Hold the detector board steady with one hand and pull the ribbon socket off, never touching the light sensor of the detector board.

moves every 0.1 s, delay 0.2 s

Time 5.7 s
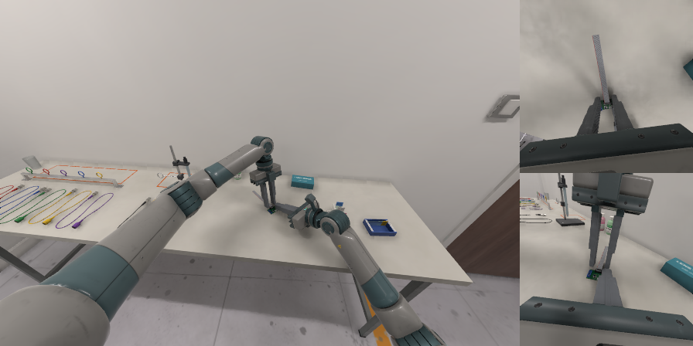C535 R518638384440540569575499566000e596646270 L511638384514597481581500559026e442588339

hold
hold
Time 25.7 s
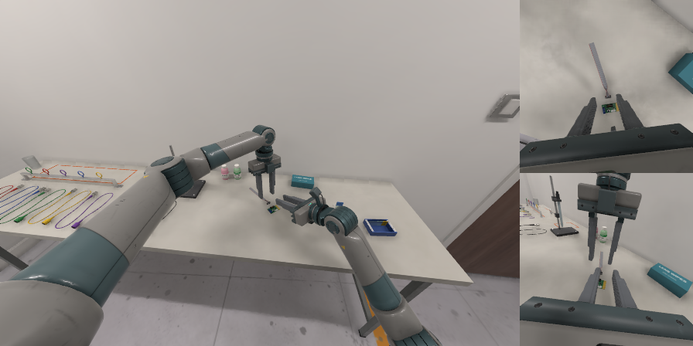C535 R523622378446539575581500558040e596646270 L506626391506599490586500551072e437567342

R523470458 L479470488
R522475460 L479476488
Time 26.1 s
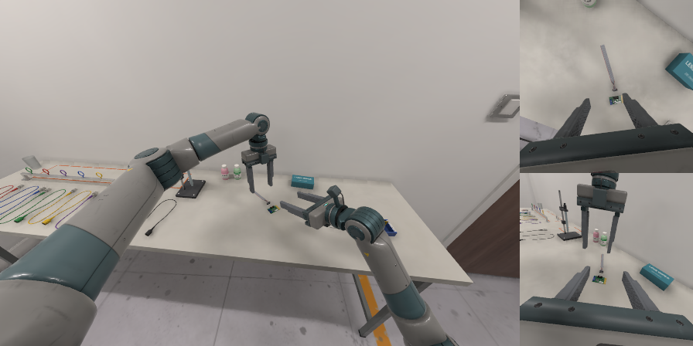C535 R530612365446539575581500558077e604644266 L500616387506599490586500551077e429562342

R507493486
hold
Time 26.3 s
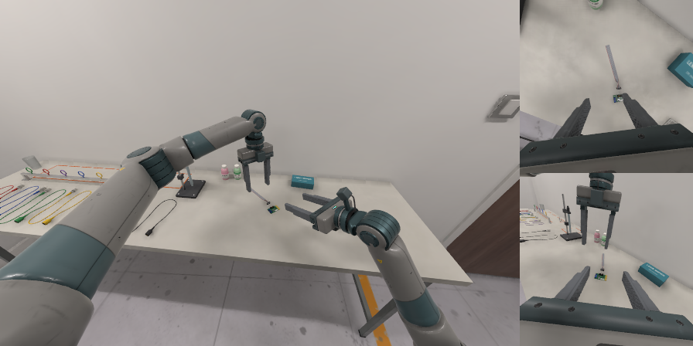C535 R533609360446539575581500558077e607643264 L497613386506599490586500551077e426562342

hold
R500499499
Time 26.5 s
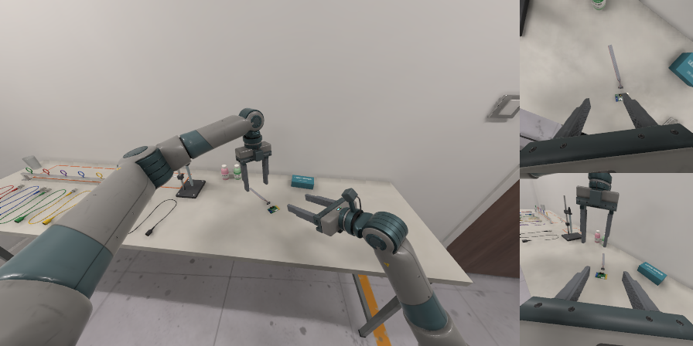C535 R533608359446539575581500558077e608643264 L496613386506599490586500551077e426561342

hold
hold
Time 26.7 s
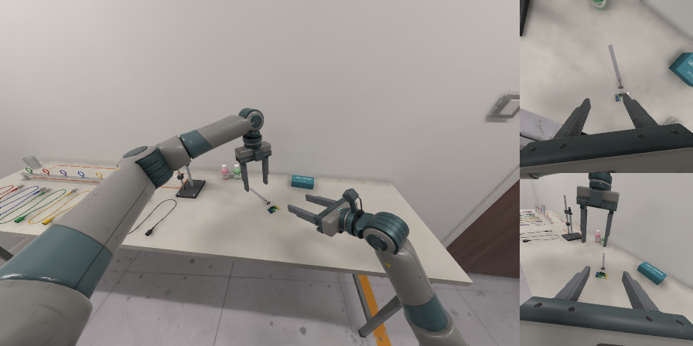C535 R534609359446539575581500559077e608643264 L496613386506599489586500551077e426561342

hold
hold
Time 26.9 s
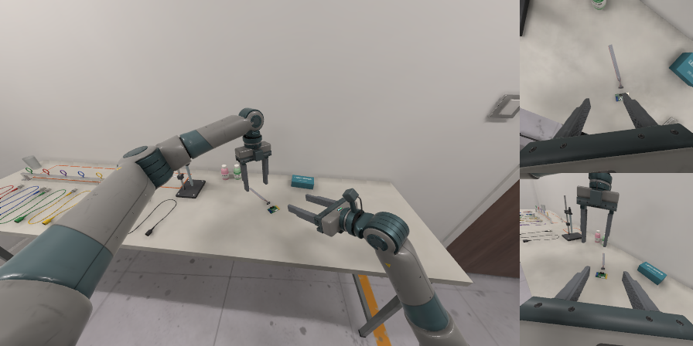C535 R534608359446539575581500559077e609643264 L496613386506599489586500551077e426561342

R499499499
hold
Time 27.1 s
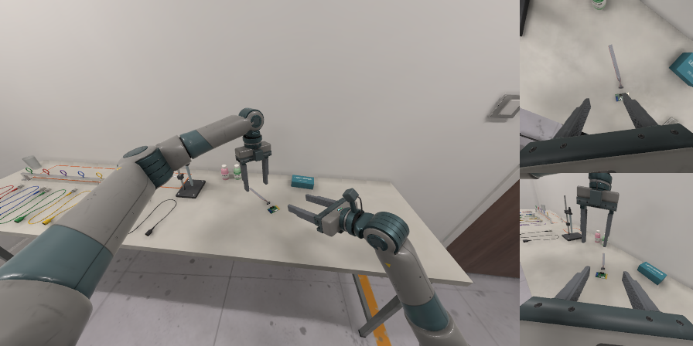C535 R534608359446539575581500559077e609643264 L496613386506599489586500551077e426561342

hold
hold
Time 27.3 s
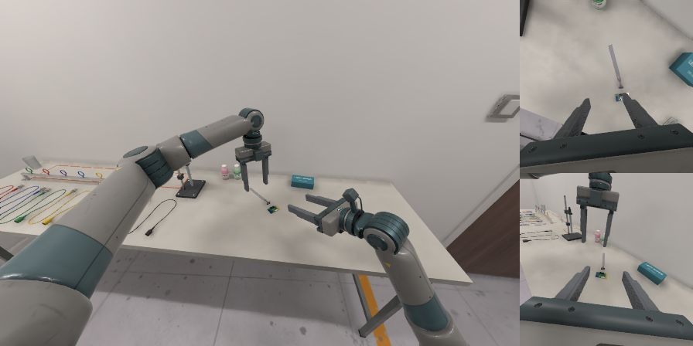C535 R533608359446539575581500559077e608643264 L496613386506599489586500551077e426561342

done
